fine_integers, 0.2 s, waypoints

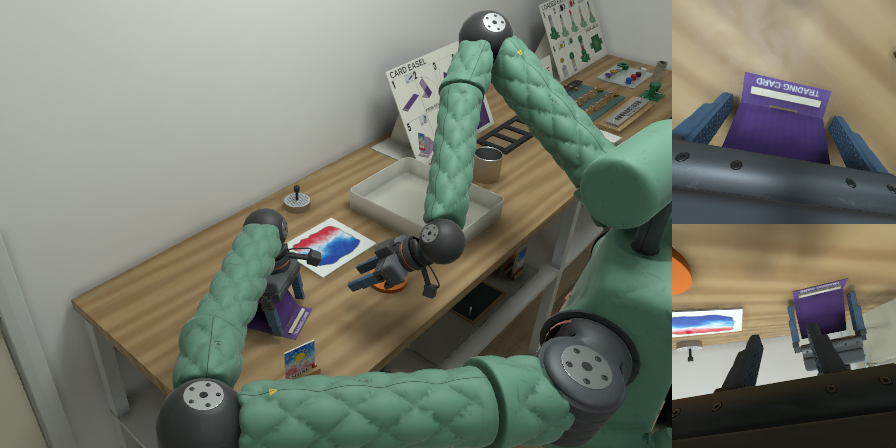R 548 99 104, 74 22 -63, -28 96 0, 51. L 655 205 26, -20 -6 -98, -27 96 0, 110. Base. Camera 5 981 966, 46 -67 -58, -82 -57 1
54783,9916,10365,-3221,22344,1581,5053,65503,20455,2617,4065,-29086,472,10998,0,0,0

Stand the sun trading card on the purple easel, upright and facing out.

54783,9926,10353,-3221,22344,1584,5053,64946,20362,5754,3072,-29733,555,10998,4,-15,-2
